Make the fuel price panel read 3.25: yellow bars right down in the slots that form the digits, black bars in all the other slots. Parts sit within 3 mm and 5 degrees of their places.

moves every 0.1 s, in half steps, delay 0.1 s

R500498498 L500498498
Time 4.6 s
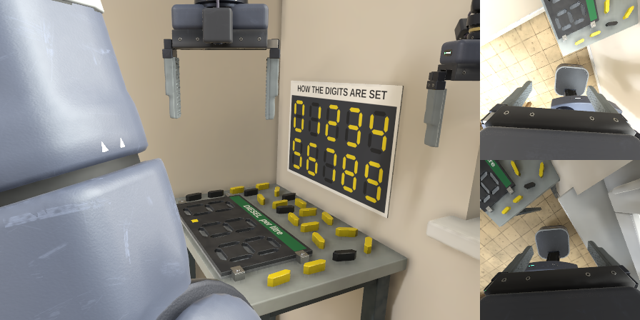C515 R579524360500600500600500492110e608455287 L495515360500600500600500492110e463455288

B500502498
B500508492
B501515483
B502523475
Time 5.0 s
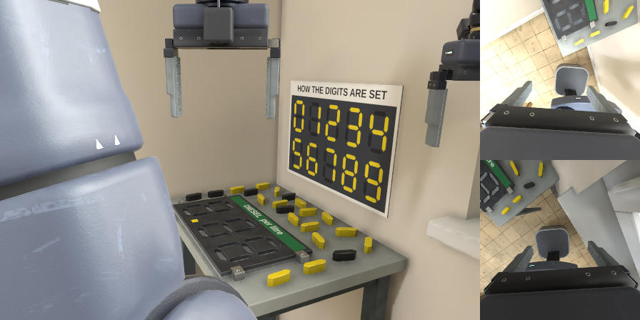C515 R579524359500600500599500490110e605455286 L495515362500600500599500490110e461455291

B502531468
B503538460
B504544452
L498500498 B505550445
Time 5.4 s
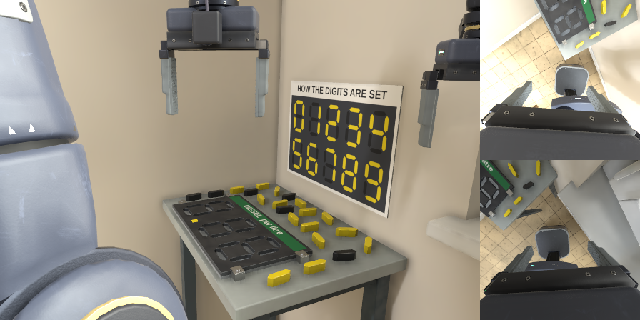C515 R576524356500600500598500480110e597455282 L492515367500600500598500480110e453455298

B505556440
B506560435
B506563432
B507568427
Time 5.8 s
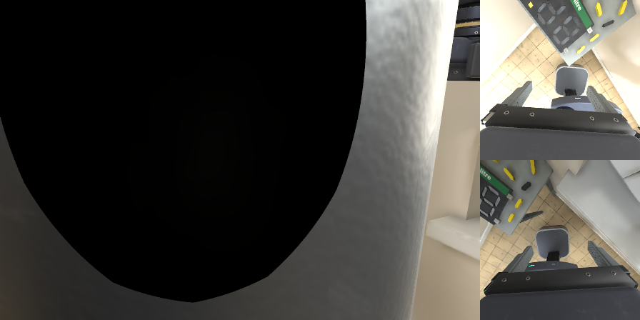C515 R569524353500600500593500462110e577455276 L489515379500600500593500463110e439455317

B508570424
B508569425
B508571424
B508570424
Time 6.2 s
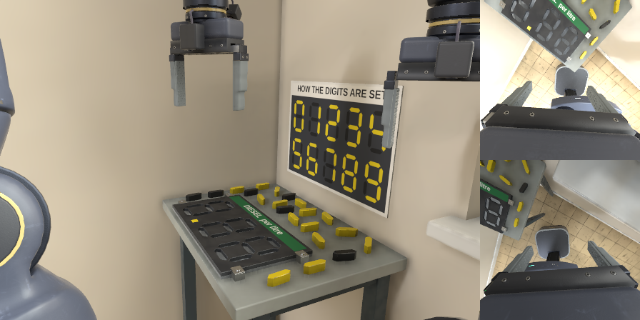C515 R560524350500600500582500442110e551455273 L488515394500600500582500442110e425455345

B508569425
B507567428
R501500497 B507564431
B506561434
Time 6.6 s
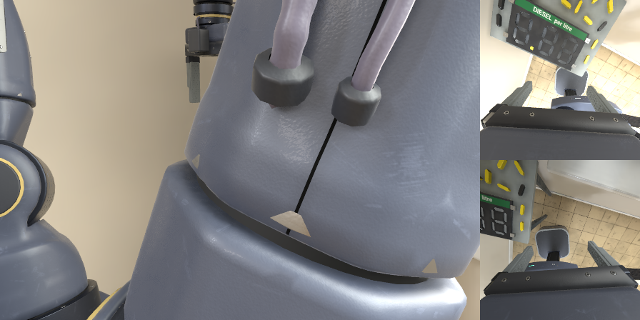C515 R551524349500600500567500425110e524455277 L490515408500600500567500426110e419455375

B506558438
B505552444
B504546450
B503539458
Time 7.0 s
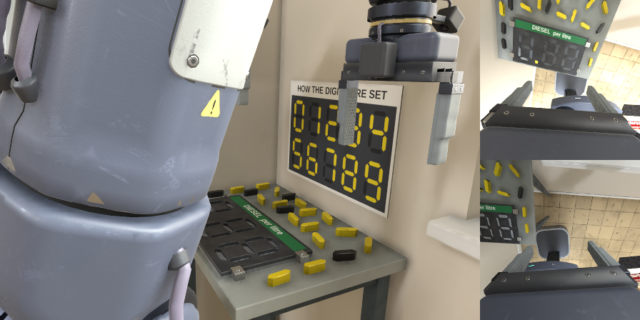C515 R544524351500600500552500415110e504455284 L495515420500600500552500415110e418455400

B502533464
B502526472
B501518481
B501510489
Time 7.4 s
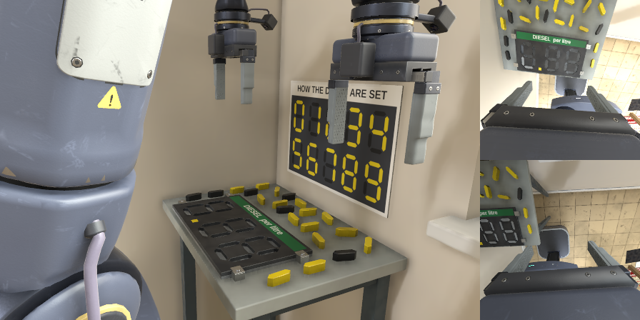C515 R540524351500600500543500410110e492455290 L498515425500600500544500410110e420455415

hold
hold
hold
hold
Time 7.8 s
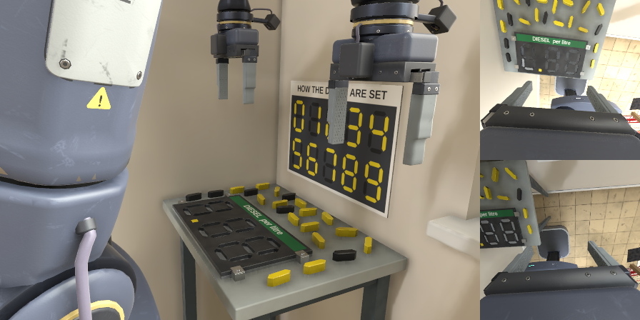C515 R540524351500600500542500409110e491455291 L499515425500600500542500409110e421455418

R505498486 L506508509500502500460
R511498474 L518520520500504500460
R514500466 L529538532500506500460
R511500469 L537556542500508500460
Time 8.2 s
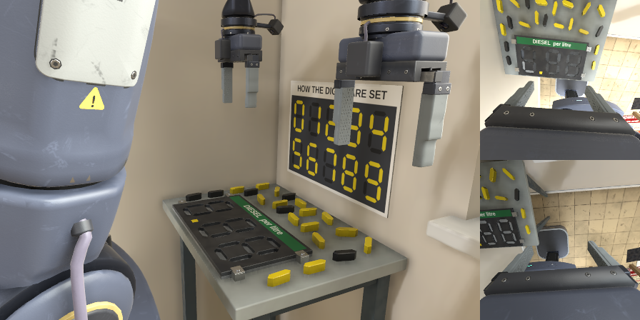C515 R542524347500600500542500409110e490455290 L502518428500600500541500409096e423455418

R505498482 L542570548500510500460
L544580552501510498460
L544588552501510498461
R498500499 L544592552501510498500
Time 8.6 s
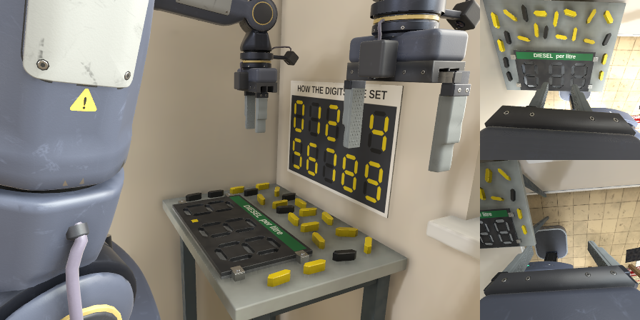C515 R543524344500600500542500409110e490455288 L512537440499600500533500406032e439459422

L546598553501512498500
L547600552501512498500
L545604551501510498500
L545606551501510498500
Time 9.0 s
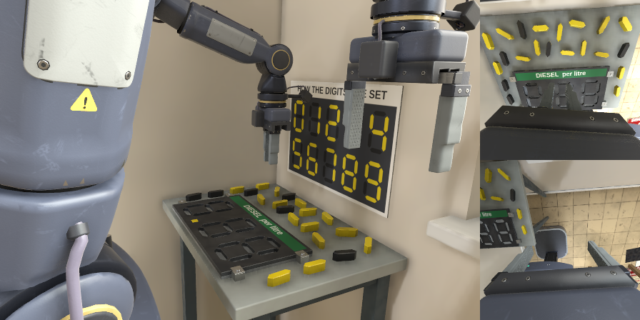C515 R543524344500600500542500409110e489455288 L523559452499600500525500403022e455469430

L544602549501510498500
L540600547501510498500
L531578536501508498500
L522556525
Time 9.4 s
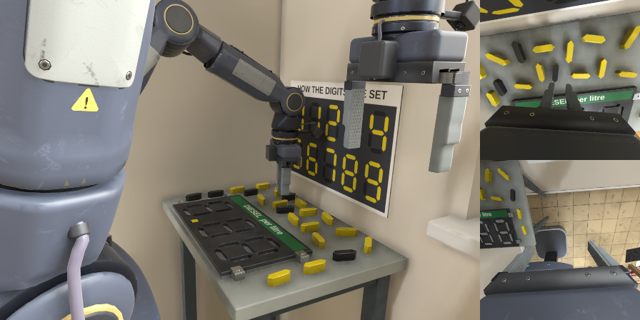C515 R543524344500600500542500409110e489455288 L531579461499600500519500402022e466480435

R497498498 L512534511501502498500
L503518502
hold
L498500499
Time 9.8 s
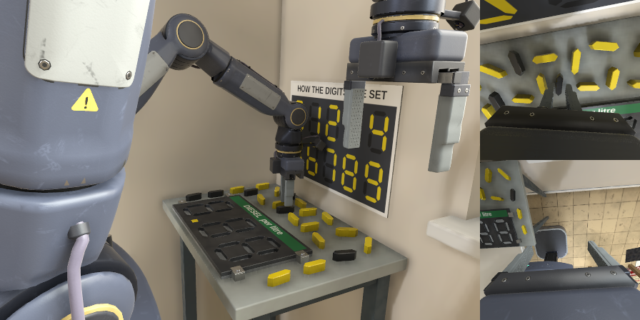C515 R543524344500600500542500409110e489455288 L533586464500600500517500401022e471486438

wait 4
R497498498 L497496498
hold
R497498498
hold
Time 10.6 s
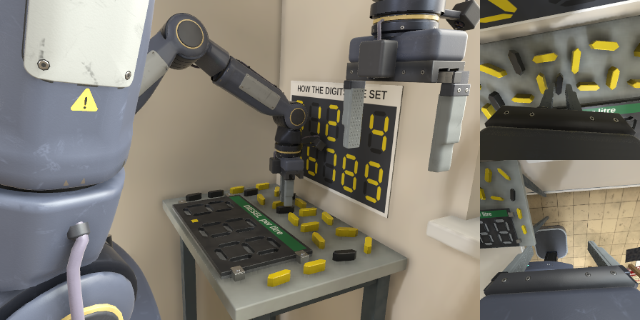C515 R543524344500600500542500409110e489455288 L533585464500600500517500402022e471486438

hold
L498510499
L497520501498500499478
L497518501
L497510501
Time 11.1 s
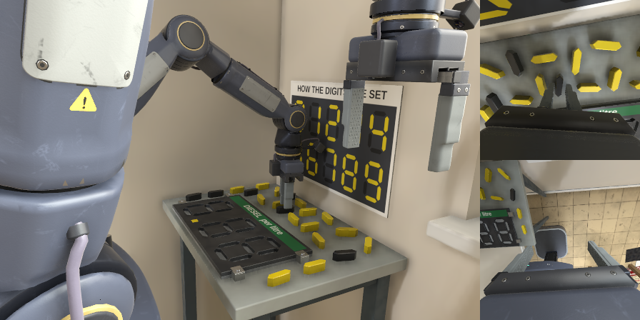C515 R543524344500600500542500409110e489455288 L533588464500600500517500402022e471487439

hold
hold
hold
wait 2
L498480499
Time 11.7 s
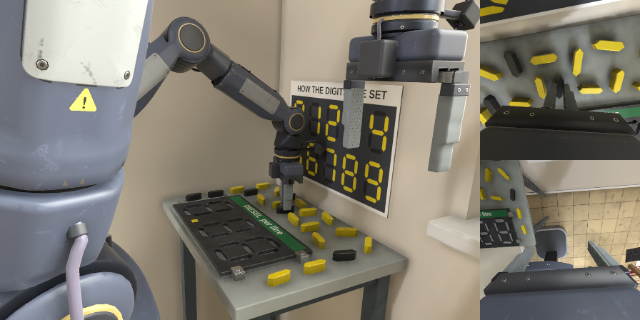C515 R543524344500600500542500409110e489455288 L533589464500600499517499401013e471488439

L495460497
L481454478500498500500
L466464455500494500500
L450472432500490500500
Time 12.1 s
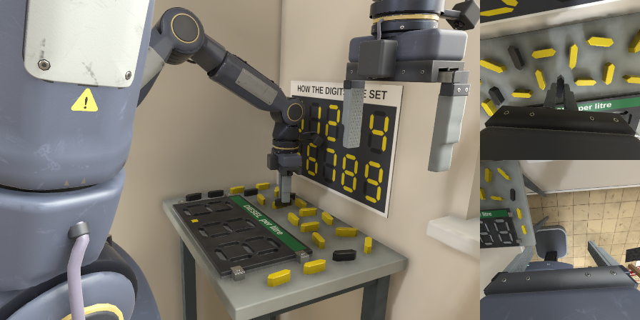C515 R543524344500600500542500409110e489455288 L529581459501600500519500402013e466480436

L440482418500488500500
L434488409500488500500
L431492406499488502500
L433498410499488502500
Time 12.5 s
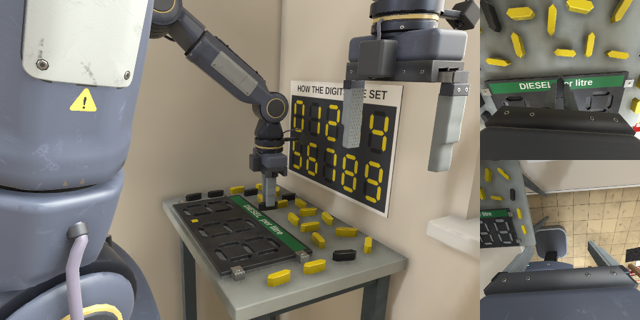C515 R543524344500600500542500409110e489455288 L516578440501600500528500404013e457468428

L433502410499486502500
L432506408499486502500
L435510412500488500500
L446512427500490500500
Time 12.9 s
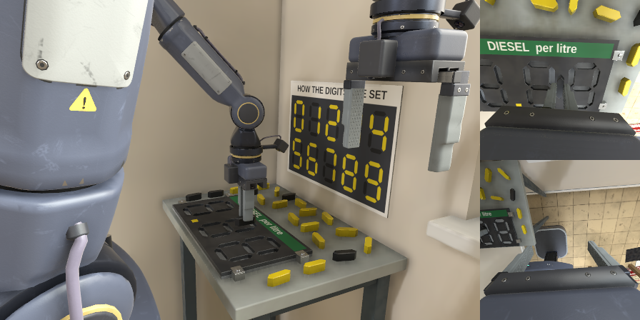C515 R543524344500600500542500409110e489455288 L503579423500600500536500407013e451463422

L458510445499492502500
L477512470
L491514489
hold
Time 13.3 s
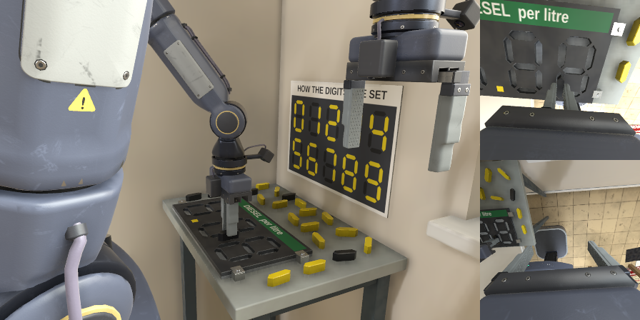C515 R543524344500600500542500409110e489455288 L496582414500600500541500409013e449460418

hold
hold
L499504502
L498512503
L498514503
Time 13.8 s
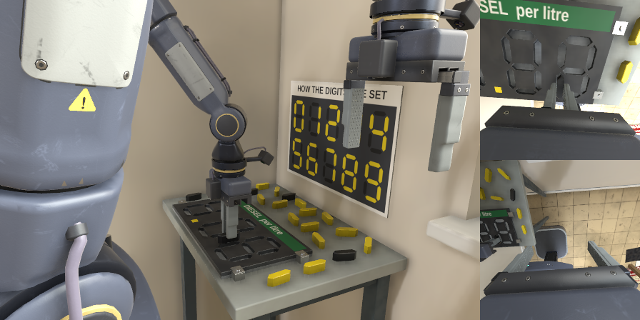C515 R543524344500600500542500409110e489455288 L496583414500600499541500409013e451461418

L498512499
L498512499
L498514499500500500510
L500508500501500498509
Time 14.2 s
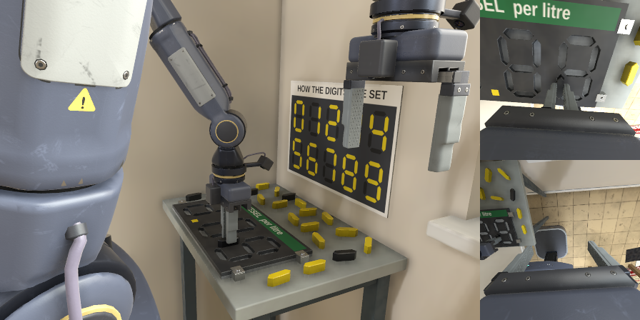C515 R543524344500600500542500409110e489455288 L496586414500600500540500409013e453462418

hold
hold
hold
hold
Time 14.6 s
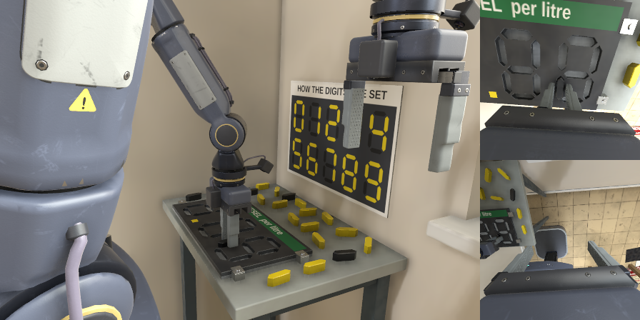C515 R543524344500600500542500409110e489455288 L496588414500600500540500409022e455463418

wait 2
L497484501
L499472497
L513474477
L531482458500498500500
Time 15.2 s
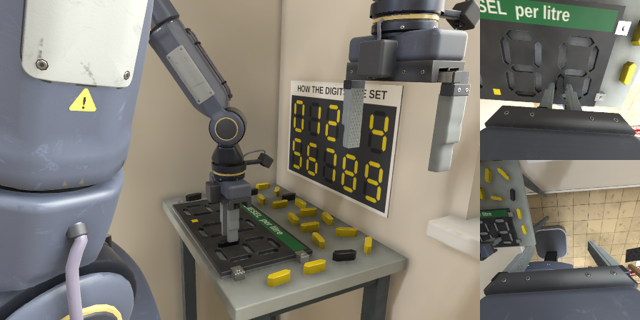C515 R543524344500600500542500409110e489455288 L497584413501600500540500409022e452461418

L549486436500494500500
L559490421500494500500
L564496413500494500500
L563504415500494500500
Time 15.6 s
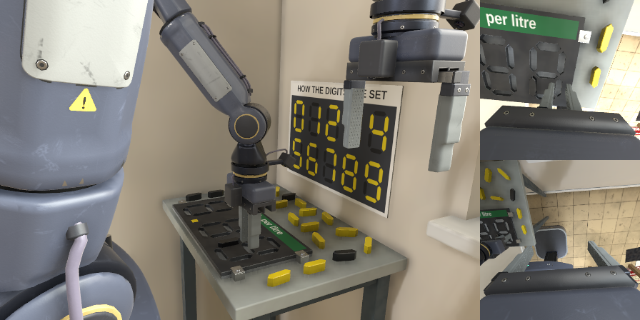C515 R543524344500600500542500409110e489455288 L508582399500600500544500410022e458462411

L552512431500494500500
L539514447
L519514472498498499500
L505512493
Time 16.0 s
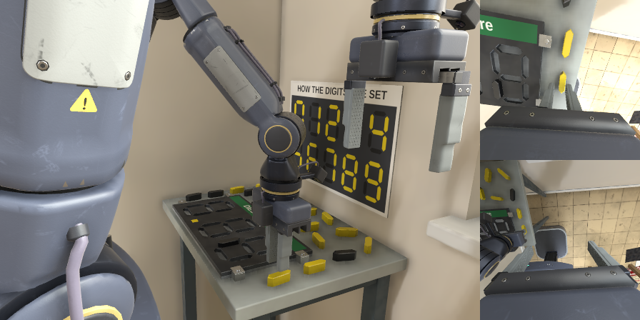C515 R543524344500600500542500409110e489455288 L519585385500600500547500412022e470467401

hold
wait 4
L497500501
hold
hold
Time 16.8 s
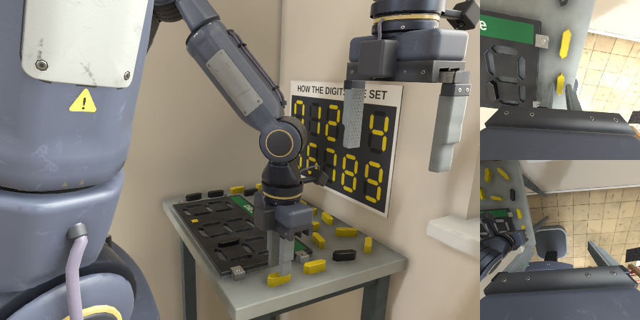C515 R543524344500600500542500409110e489455288 L519586385500600500547500412022e470467401

hold
L497512501
L497522501500500500478
L499518502
L500508500
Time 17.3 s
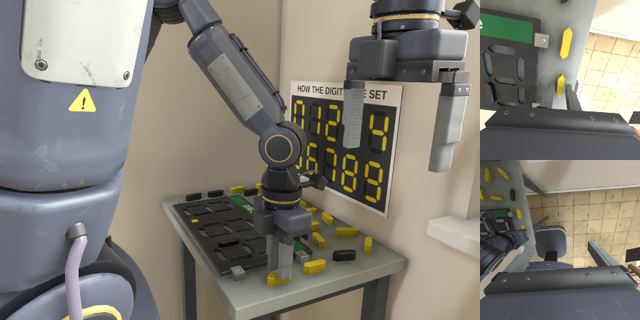C515 R543524344500600500542500409110e489455288 L518588385500600500547500412022e472468401

hold
hold
L497500501
hold
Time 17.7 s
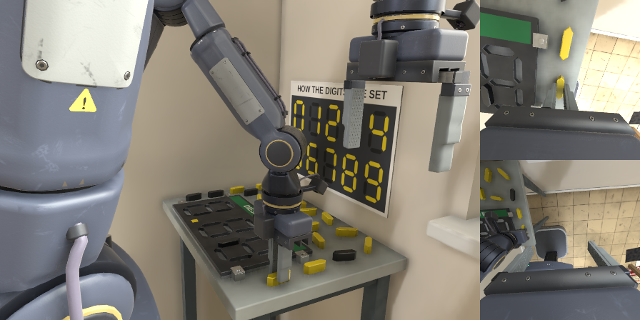C515 R543524344500600500542500409110e489455288 L519589385500600500547500412013e473469400

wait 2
L497480501
L496462502
L481458514500502500500
L462464530500504500500
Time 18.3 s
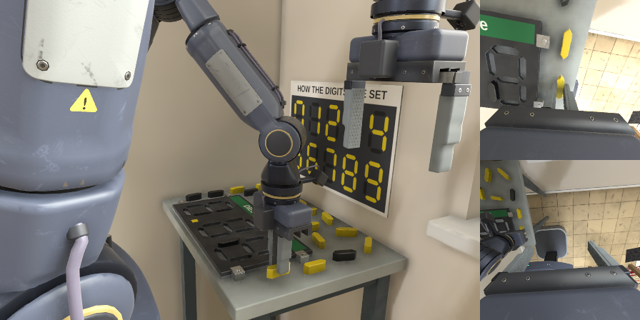C515 R543524344500600500542500409110e489455288 L517583386500600500547500412013e468466402

L444478549500506500500
L435494560500508500500
L439504553500508500500
L454510539500506500500
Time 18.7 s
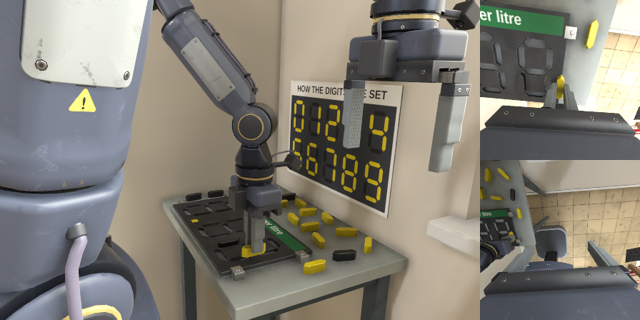C515 R543524344500600500542500409110e489455288 L506581397500600500542499409013e459462408

L475512519
L491512506
L499508502502500501500
hold
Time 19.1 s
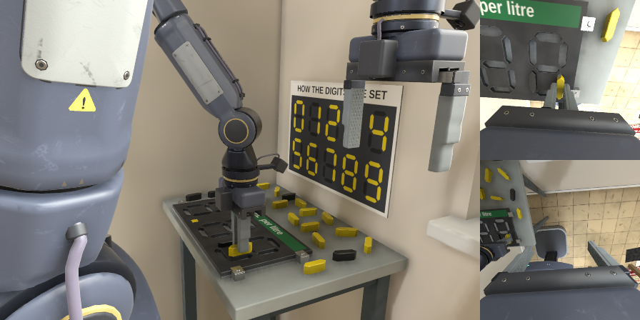C515 R543524344500600500542500409110e489455288 L502584400500600500541500409013e457461411

hold
hold
L498504499
L498510499
L498512499
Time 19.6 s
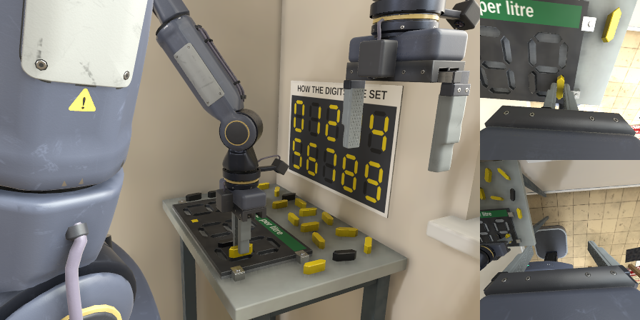C515 R543524344500600500542500409110e489455288 L502585400500600500541500409013e458462410

L498512499
L498512499
L497512501500500500510
L498506499500502500509
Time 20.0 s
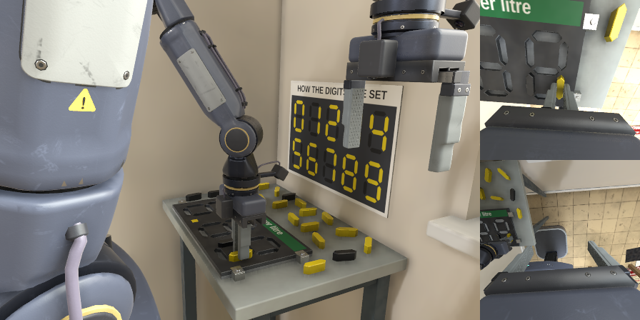C515 R543524344500600500542500409110e489455288 L502588400500600500541500409013e460463410

hold
hold
hold
hold
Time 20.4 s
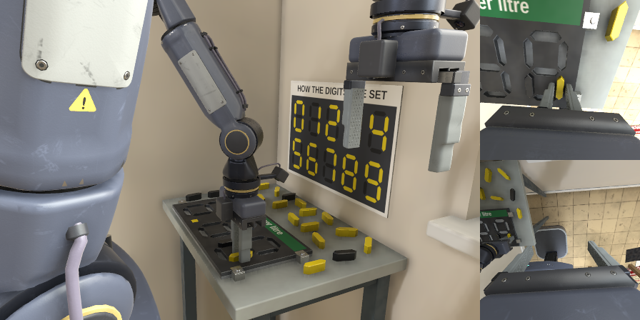C515 R543524344500600500542500409110e489455288 L502588400500600500540500408022e461463410

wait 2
L499484502
L503470502
L525470503498504499500
L554480503500508500500
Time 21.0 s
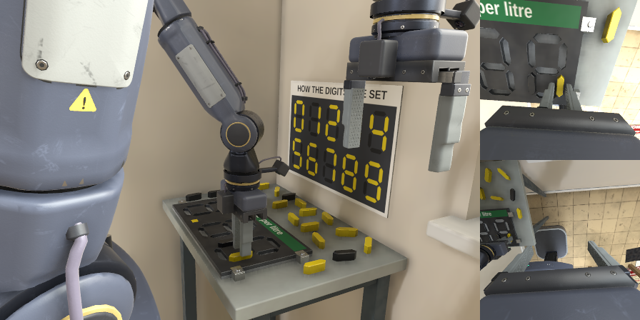C515 R543524344500600500542500409110e489455288 L504583401500600500539499408022e458462411

L583486506500512500500
L604486508500516500500
L612490509500518500500
L615498509501520498500
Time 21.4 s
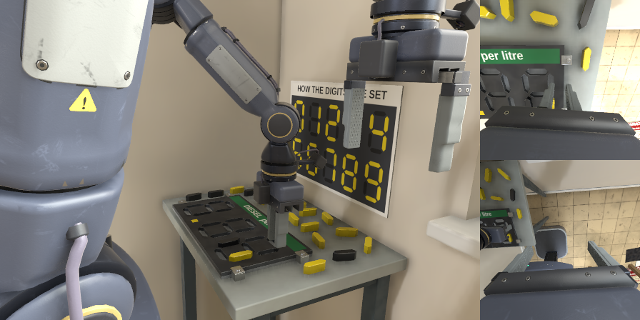C515 R543524344500600500542500409110e489455288 L522581402499600500530500405022e465466412

L615506509501518498500
L611510508501518498500
L589512508501514498500
L568514508499510497500
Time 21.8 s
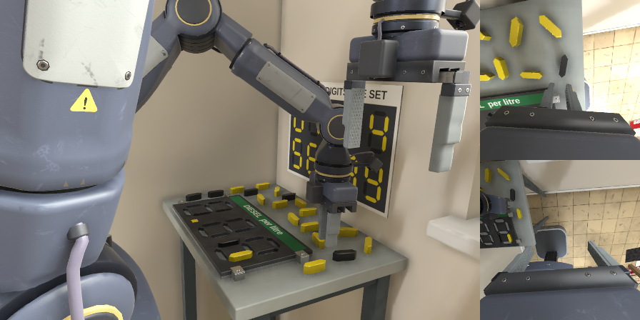C515 R543524344500600500542500409110e489455288 L547583404499600500517500401022e481479411

L537514503499506497500
L509512501
L497506501
hold
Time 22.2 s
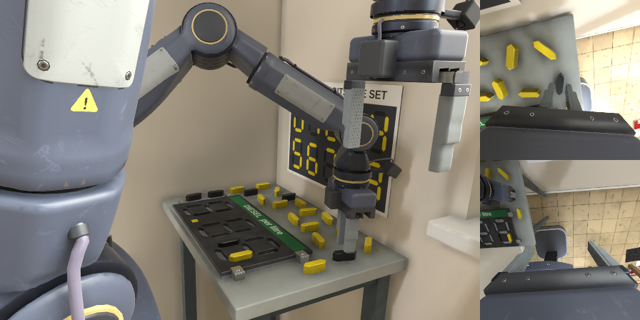C515 R543524344500600500542500409110e489455288 L554586404500600500513500401022e487486411

hold
hold
L498510499
L498522499500500500478
L497520501
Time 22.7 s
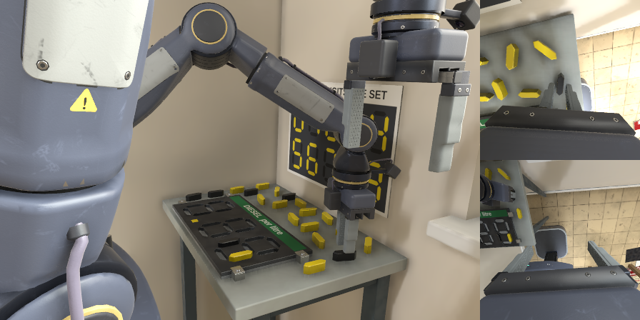C515 R543524344500600500542500409110e489455288 L554586404501600500513500401022e487486411

L497508501
L497502501
hold
hold
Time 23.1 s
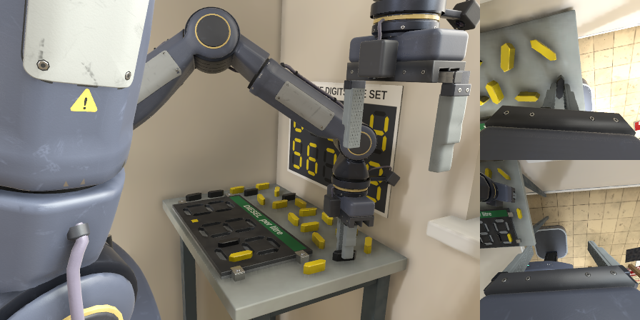C515 R543524344500600500542500409110e489455288 L554589405500600500513500401013e488488411

hold
hold
L498480499
L494460498
L471456500500494500500
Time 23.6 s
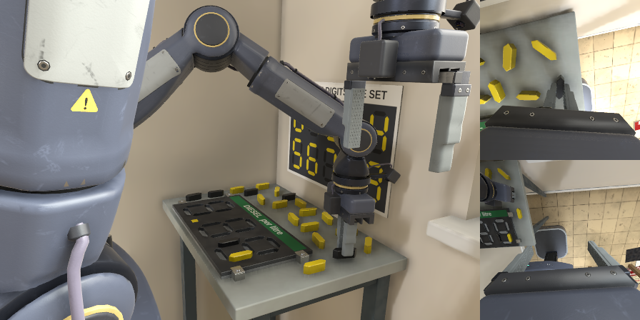C515 R543524344500600500542500409110e489455288 L554587405500600500513500401013e488487411

L444464503500488500500e458456512
L416474506500482500500
L395484505500478500500
L386496504499476502500
